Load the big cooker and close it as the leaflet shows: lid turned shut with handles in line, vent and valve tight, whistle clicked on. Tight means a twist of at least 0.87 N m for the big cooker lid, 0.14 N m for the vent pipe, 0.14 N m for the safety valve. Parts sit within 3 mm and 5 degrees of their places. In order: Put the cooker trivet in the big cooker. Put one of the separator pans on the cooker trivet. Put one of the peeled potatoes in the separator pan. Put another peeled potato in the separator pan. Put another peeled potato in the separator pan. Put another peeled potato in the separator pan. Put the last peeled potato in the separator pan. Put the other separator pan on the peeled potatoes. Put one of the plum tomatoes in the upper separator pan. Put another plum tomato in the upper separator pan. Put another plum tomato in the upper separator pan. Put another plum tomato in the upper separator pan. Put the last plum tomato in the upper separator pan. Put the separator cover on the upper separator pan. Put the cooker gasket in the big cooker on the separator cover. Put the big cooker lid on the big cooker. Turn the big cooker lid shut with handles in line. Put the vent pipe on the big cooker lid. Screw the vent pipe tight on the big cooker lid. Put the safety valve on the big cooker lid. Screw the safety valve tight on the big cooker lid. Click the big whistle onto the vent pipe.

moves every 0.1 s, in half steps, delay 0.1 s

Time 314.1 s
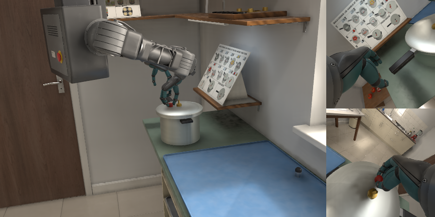C519 R505630646502600500401502490017t516533623i524565625m506564624r490540561e521567564 L492621713500600500400500496060t515491624i521416625m504416625r488415622e380558705

R501500502503608501500t501516495i498489497r500501497
R501500502503604501500e534514405
R500502504503600501500
R500502504503594501500r500501498
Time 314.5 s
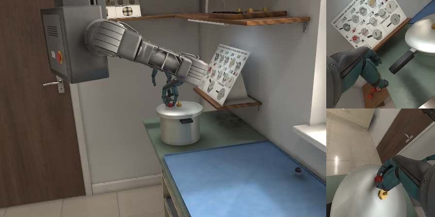C519 R505630646502600499422502562017t516532624i524565625m506563624r490541558e528570543 L492621713500600500400500496060t515491624i521416625m504416625r488415622e380558705

R499502503503588501500e498528444
R498502505503586501500e472566454
R500502504503590501500e455580466
R500502504502594499500t500518494i499492498m500496499r500501500
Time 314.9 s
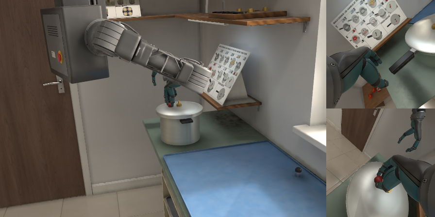C519 R505630646501600500476501597017t515530624i524563625m506562624r490542556e524580533 L492621713500600500400500496060t515491624i521416625m504416625r488415622e380558705

R500502504502600499500
R503502505502598499500
R503502505502564499500
Rt505519494i498494498m500496498
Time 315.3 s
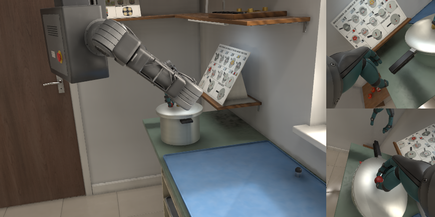C519 R504630646500600500542500591017t512530624i524562625m506562624r490543556e516590535 L492621713500600500400500496060t515491624i521416625m504416625r488415622e380558705

R505502504501506497500
hold
hold
R505498504t504515496i499496499m500497499
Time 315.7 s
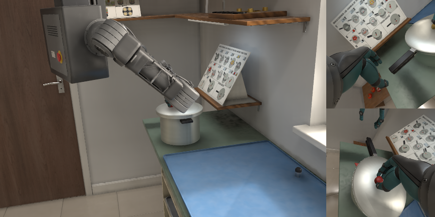C519 R505630646501600500547500588017t513530624i524562625m506562624r490543556e516590536 L492621713500600500400500496060t515491624i521416625m504416625r488415622e380558705

R505496504502492499500t501505499i500499500m500499500
R503496505500456500500t500499500i500501500m500501500
R502496503500418500500t499497500i500503500m500503500
R503496501501406502500t499496500i500505500m500505500
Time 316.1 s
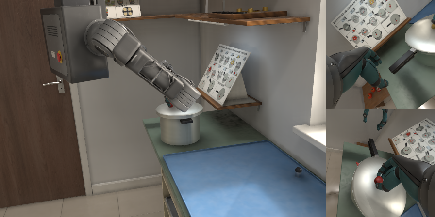C519 R505629646501600500534500594020t514528624i524562625m506562624r490543556e518588534 L492621713500600500400500496060t515491624i521416625m504416625r488415622e380558705

R503498501501408502500
R501498502501412502500t500499500i500503500r500499502
R501498502501412502500t501499500i500502500m500502501r500499505e521460534
R501498502501410502500t502500500i500502500m500502501r500497506
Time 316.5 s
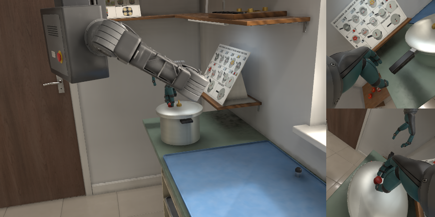C519 R505629646502600500460501592028t513524624i524568625m506567624r490542557e526577537 L492621713500600500400500496060t515491624i521416625m504416625r488415622e380558705

R501498502501406502500r500498506
R499498503499400503500m500501500r500499505
R499498503500396500500m500501500e480468594
R501498502500396500500r500500502
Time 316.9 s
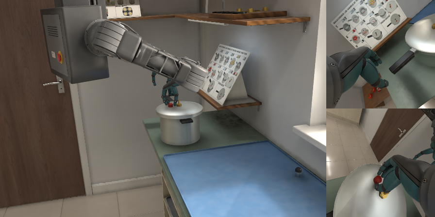C519 R505629647501600500410501543030t515524624i524569625m506569625r490540565e524572553 L492621713500600500400500496060t515491624i521416625m504416625r488415622e380558705

R502498499500396500500
R497500499498394501500e452458605
R498500501499394498500e447446606
R503498501499404498500
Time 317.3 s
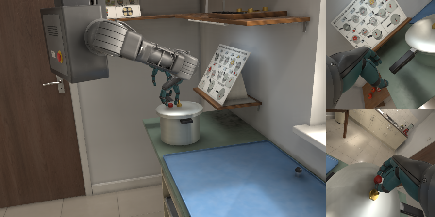C519 R505629647500600501406500467030t515524624i524569625m506570625r490540566e514563575 L492621713500600500400500496060t515491624i521416625m504416625r488415622e380558705

R503498501499442498500
hold
R502502499498496497500
hold
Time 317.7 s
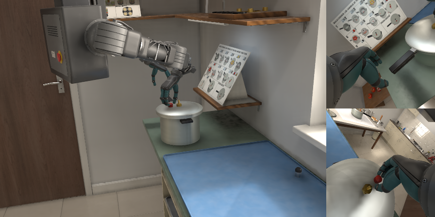C519 R505629647500600501423501436030t515524624i524569625m506570625r490540566e509560581 L492621713500600500400500496060t515491624i521416625m504416625r488415622e380558705

R500500500
Rt500505500i500496500m500495500
R502504499
R500508500t500505500i500496500m500495500
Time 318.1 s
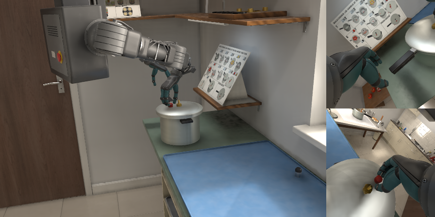C519 R505629647501600500424501435026t515526624i524568625m506568625r490540566e509560581 L492621713500600500400500496060t515491624i521416625m504416625r488415622e380558705

Rt500504500i500501500m500501500
Rt500502499i499498499m500498499
Rt501508498i499495499m500495498r500501498
R500502500500510500500t502514495i499491498m500491497r500500497
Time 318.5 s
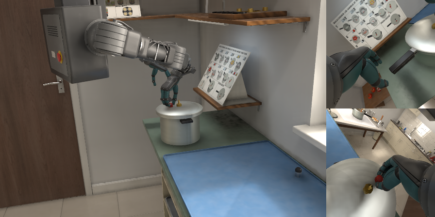C519 R505630647501600500424501436021t515531624i524567625m506567625r490540566e509561581 L492621713500600500400500496060t515491624i521416625m504416625r488415622e380558705

R500502500500548500500t502516495i499490498m500490497r500500497
R501502502502586499500i499490498r500500497e558522428
R502502499502604499500i498490497r500500497
R500502500501606502500t501515495r500500497
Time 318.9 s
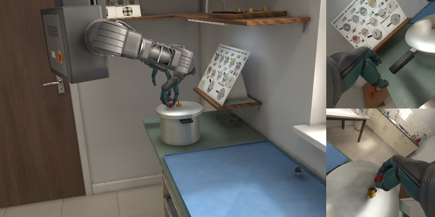C519 R505630647502600500404502473017t516533623i525566625m506565625r490541562e515563574 L492621713500600500400500496060t515491624i521416625m504416625r488415622e380558705

R501502502501606502500r500500497e550524394
R501502502503606501500r500501497
R499502503503604501500
R499502503503598501500e526500421
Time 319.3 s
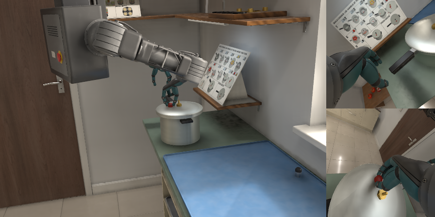C519 R505630646501600500418501557017t516532624i524565625m506563625r490541558e528569547 L492621713500600500400500496060t515491624i521416625m504416625r488415622e380558705

R499502503503592501500t500517494r500501499e519498436
R498502504503588501500e499528445
R498502505503586501500e473568456
R498502505502586499500t501517494i499492498m500495498r500501499e459578468
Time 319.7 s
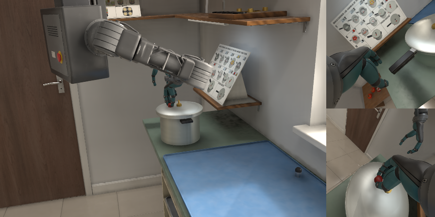C519 R505630646500600500470500595017t515531624i524564625m506563624r490542557e528575535 L492621713500600500400500496060t515491624i521416625m504416625r488415622e380558705

R500502504502590499500
R501502506502596499500
R501502506501596497500i498495498
R501500506501564497500
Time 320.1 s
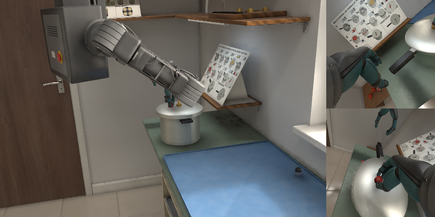C519 R505630646500600500528500596017t514530624i524563624m507562624r490543556e521584533 L492621713500600500400500496060t515491624i521416625m504416625r488415621e380558705

R503500505
R505500504502506499500
Rt505519494i499495499
hold
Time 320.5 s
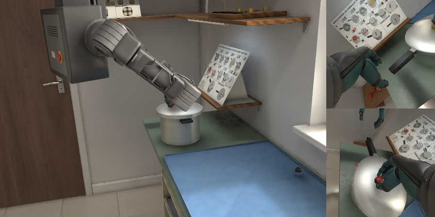C519 R505630646500600500547500588018t513530624i523563624m507563624r490543556e517589535 L492621713500600500400500496060t515491624i521416625m504416625r488415622e380558705

Rt504514496i500496499m500496499
R503498505t501505499i500499500m500499500
R503496505499492498500t499499500i500501500m500501500
R503496505499456498500t499497500i499503500m500503500
